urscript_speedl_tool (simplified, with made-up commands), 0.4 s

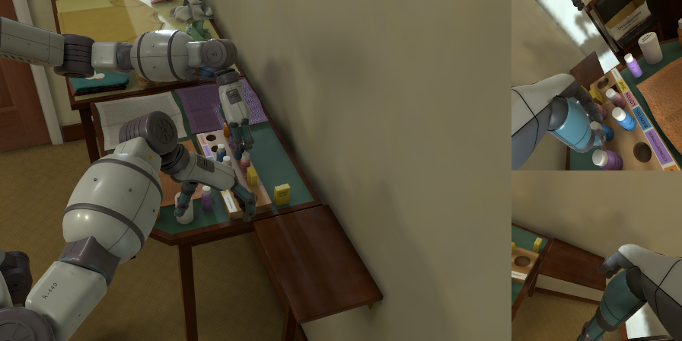R -63 901 846, 0 100 0, 100 0 5, 119, tips 21 -14 152, 30 130 154, 6 130 155. L -18 1048 1249, 12 99 -1, -41 6 91, 16, tips 21 -40 154, 29 -75 155, 6 -77 155. Base. Camera 1134, 2 68 73, 100 -3 0

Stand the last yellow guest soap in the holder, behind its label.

right: speedl(in_tool([0.000, 0.000, 0.000, 0.00, 0.00, 0.00]), a=5)
right: rq_move(0)
right: set_thumb([0.000, 0.000, 0.000])
right: set_index([0.000, 0.000, 0.000])
right: set_middle([0.000, 0.000, 0.000])
left: speedl(in_tool([0.000, 0.000, 0.000, 0.00, 0.00, 0.00]), a=5)
left: rq_move(192)
left: set_thumb([0.000, 0.015, 0.000])
left: set_index([0.000, -0.013, 0.000])
left: set_middle([0.000, -0.014, 0.000])
set_base([0.000, 0.000, 0.000])
